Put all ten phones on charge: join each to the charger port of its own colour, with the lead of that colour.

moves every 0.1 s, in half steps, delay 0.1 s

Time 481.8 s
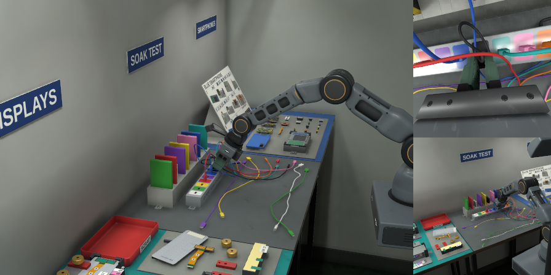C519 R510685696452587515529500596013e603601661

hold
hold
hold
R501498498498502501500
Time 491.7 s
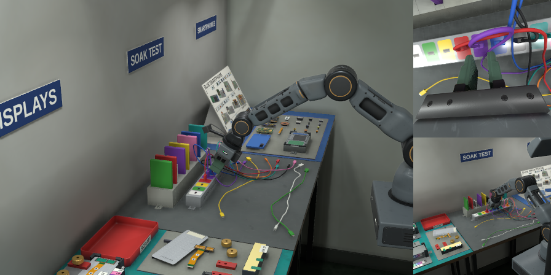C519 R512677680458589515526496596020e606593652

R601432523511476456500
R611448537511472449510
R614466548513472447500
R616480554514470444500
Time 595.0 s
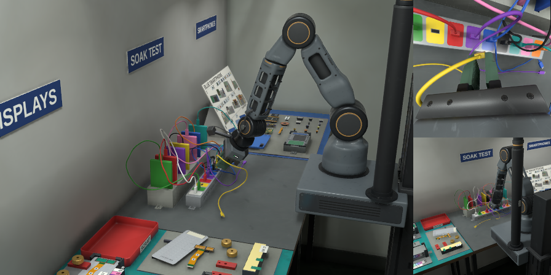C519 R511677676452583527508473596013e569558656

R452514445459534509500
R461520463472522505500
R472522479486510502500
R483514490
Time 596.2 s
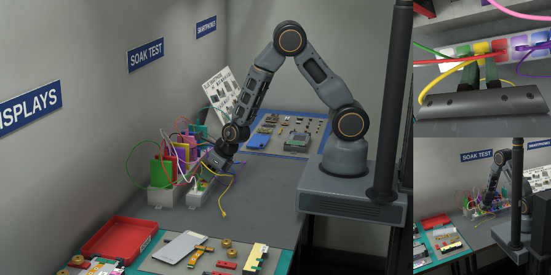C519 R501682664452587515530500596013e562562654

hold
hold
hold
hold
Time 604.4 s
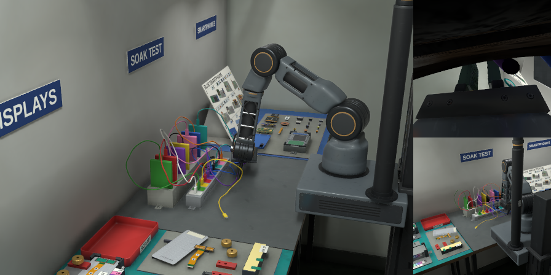C519 R538693735507550586400500508018e551585683

R502506506
R500504508
R502506506
hold
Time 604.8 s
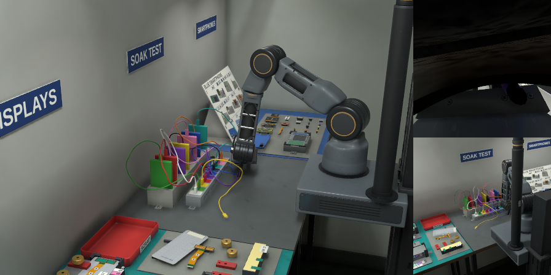C519 R538693736507550587400499508018e551586684

hold
R501504504499500498482
hold
hold
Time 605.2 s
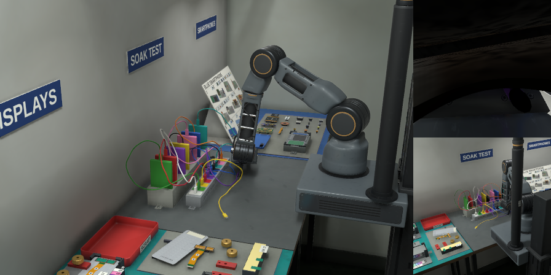C519 R538694736507550587400500508018e551586684

hold
hold
hold
hold
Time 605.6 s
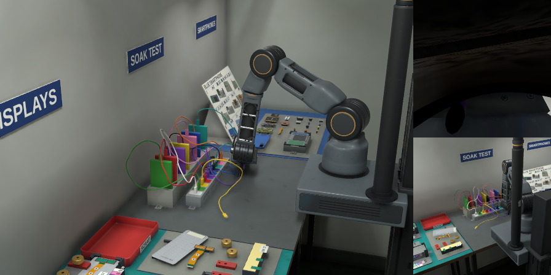C519 R538694736507550587400500508010e551586684

hold
R514482496
R528458490498500501500
R541424483492500502500
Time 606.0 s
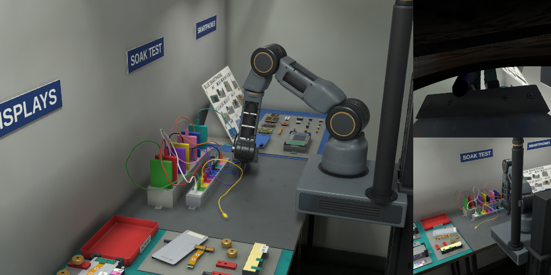C519 R541689735507550586400500508010e554581683

R547402475486502504500
R544390470478504504500
R534388464474504505500
R518392460471504506500
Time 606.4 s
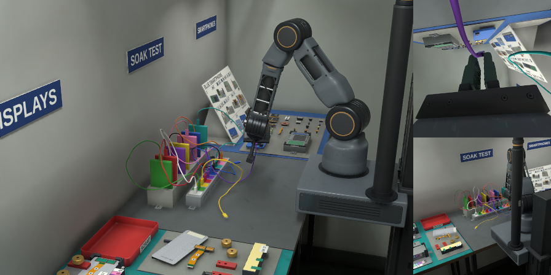C519 R549666729507562578400498510010e575557672

R503398458468504504500
R487408458466504505500
R470418456465504507500
R455424454463504508500
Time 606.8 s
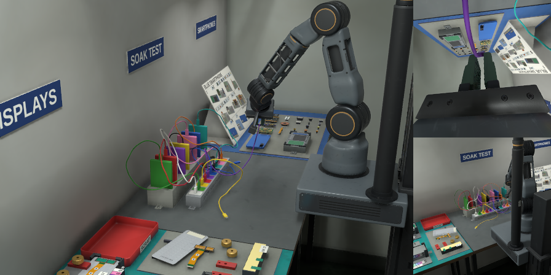C519 R547646720506579561401497513010e597547658

R439426448459504509500
R420432443453504510500
R407438438449504512500
R394450437449504512500
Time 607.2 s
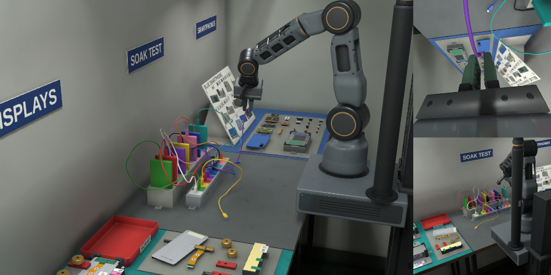C519 R532631708502595533402495519010e599547656

R386464439449504510500
R378480439447504512500
R377492442447504512500
R377508444449504512500
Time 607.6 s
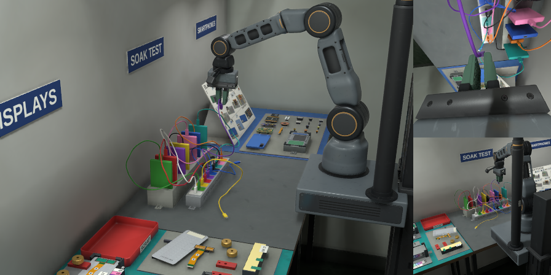C519 R507626695496600496403497524010e583551663

R378526446449504512500
R383550450451504511500
R395568458456504512500
R418584466465504509500
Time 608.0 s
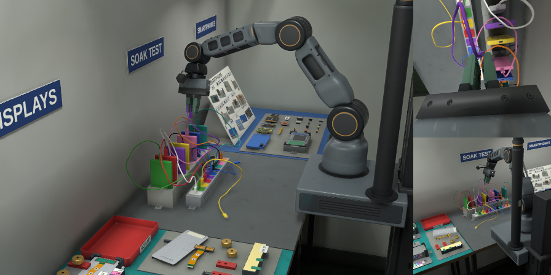C519 R483635684489592462404500528010e564565671

R444590476477504506500
R467576486488502503500
R486554493
R498530499499500502500
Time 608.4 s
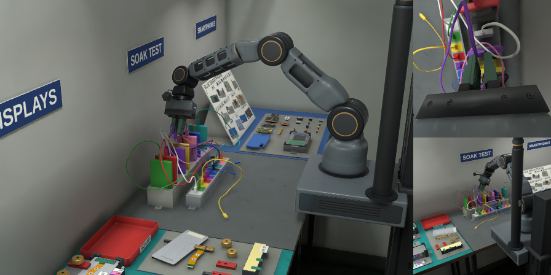C519 R475651681486587453404500529010e555574674

hold
hold
hold
hold
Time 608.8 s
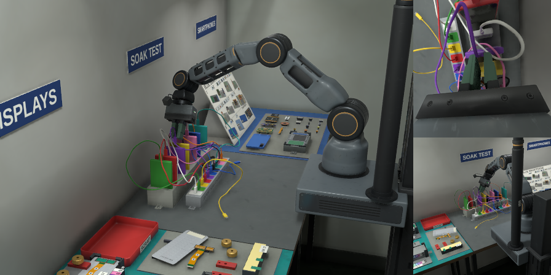C519 R475653681485587452404500529010e554575674

hold
R498504501
R497506503
R499508502
R500508500
R500510500
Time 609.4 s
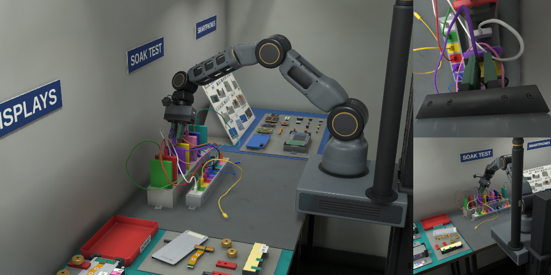C519 R475654681485587452404500529010e554576674

R500510500
R500512500
R500516500501500498500
R500520500
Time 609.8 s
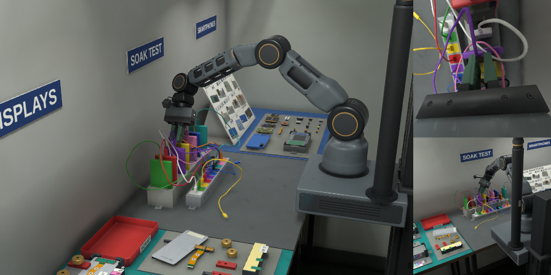C519 R475655681485586452404499529010e553577675

R500522500503500497500
hold
hold
hold
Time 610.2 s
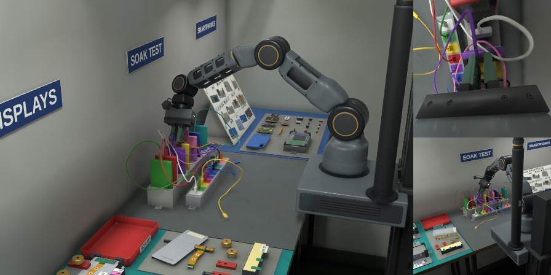C519 R475656681485587452404500529010e553577675

R499520498503500497500
R499524498505500497500
hold
hold
R500512500501500498500
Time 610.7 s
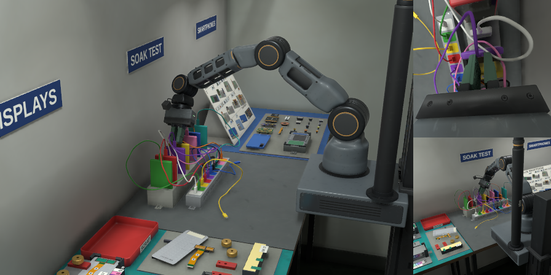C519 R475656681485587452404500529010e553577675

R500502500500500500510
R500500500502500499506
hold
hold
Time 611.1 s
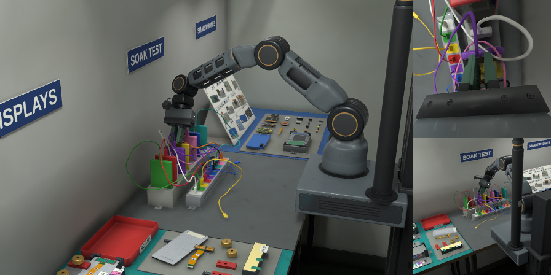C519 R475657681486587452404500529019e553577675

R501496502
R505476511500502500500
R512454522497506497500
R524430527490520484500
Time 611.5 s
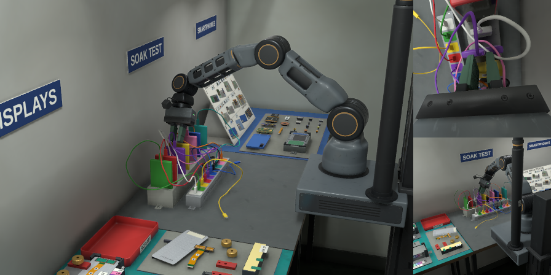C519 R475653683485587453405500530016e555575675

R533416524483534474500
R542420510479542466500
R544432494479544460511
R542446480478544458500
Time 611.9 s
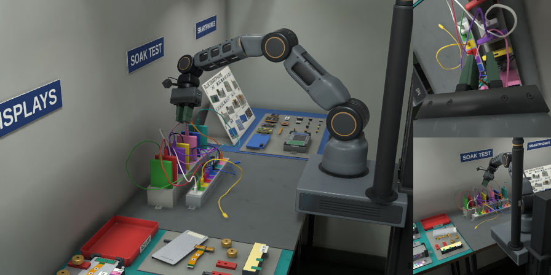C519 R483636686489583445419524553016e561569676

R541460468480546458500
R541472460482544455500
R540478454481544453500
R536488449483544453500
